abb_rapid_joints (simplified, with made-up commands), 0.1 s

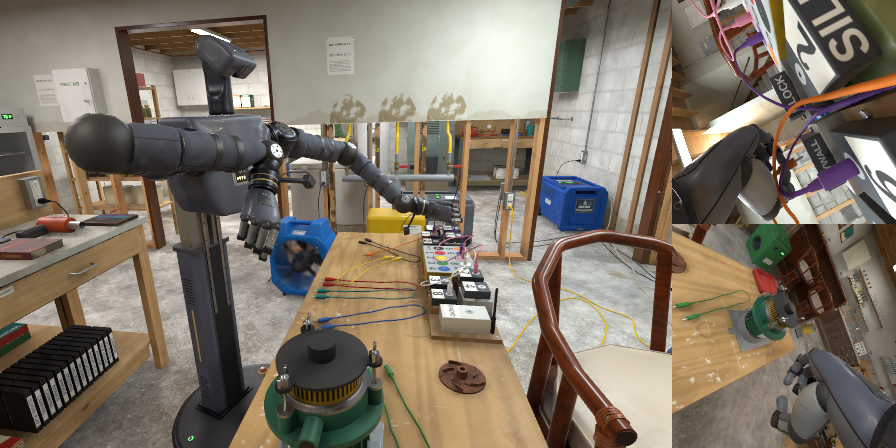R joints 107 53 -108 135 69 -114 111, 396 -290 252, -22 -26 -94, 75 -66 0, 7, tips 18 31 107, 18 64 108, 7 43 74, -10 40 66, -21 39 60. L joints 54 70 -88 79 -37 -37 52, 615 607 120, 49 83 -24, -86 51 1, 1, tips 18 -35 106, 18 -56 109, 6 -45 62, -10 -43 56, -22 -42 51. Torso joints 738. Base. Camera 873 -814 532, -47 83 -30, 88 48 -3
T_ROB_R: MoveAbsJ [106.7,53.5,-107.9,134.5,69.4,-113.7,110.6], v10, fine, tool0;
T_ROB_R: g_MoveTo 7.3;
T_ROB_R: Set_thumb [17.8,31.1,106.5];
T_ROB_R: Set_index [17.7,63.5,107.7];
T_ROB_R: Set_middle [6.6,43.2,74.4];
T_ROB_R: Set_ring [-9.8,40.1,65.9];
T_ROB_R: Set_little [-21.3,38.8,59.8];
T_ROB_L: MoveAbsJ [53.6,69.8,-88.4,78.6,-36.9,-37.2,51.5], v10, fine, tool0;
T_ROB_L: g_MoveTo 0.5;
T_ROB_L: Set_thumb [18.1,-35.0,106.3];
T_ROB_L: Set_index [18.5,-56.0,108.5];
T_ROB_L: Set_middle [6.4,-45.1,62.4];
T_ROB_L: Set_ring [-10.1,-43.3,55.9];
T_ROB_L: Set_little [-21.8,-41.9,50.9];
Set_torso [737.7];
Set_base [0.0,0.0,0.0];

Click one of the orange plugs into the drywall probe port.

T_ROB_R: Set_thumb [17.8,30.3,106.5];
T_ROB_R: Set_index [17.4,63.8,107.7];
T_ROB_R: Set_middle [6.6,43.3,74.6];
T_ROB_R: Set_ring [-9.8,40.0,65.7];
T_ROB_R: Set_little [-20.6,38.9,59.2];
T_ROB_L: MoveAbsJ [53.1,69.2,-88.3,77.6,-37.1,-36.8,51.9], v50, fine, tool0;
T_ROB_L: g_MoveTo 0.0;
T_ROB_L: Set_thumb [19.2,-42.3,103.1];
T_ROB_L: Set_index [19.6,-48.6,104.4];
T_ROB_L: Set_middle [6.4,-44.3,63.3];
T_ROB_L: Set_ring [-10.1,-43.8,55.9];
T_ROB_L: Set_little [-21.2,-41.1,51.1];
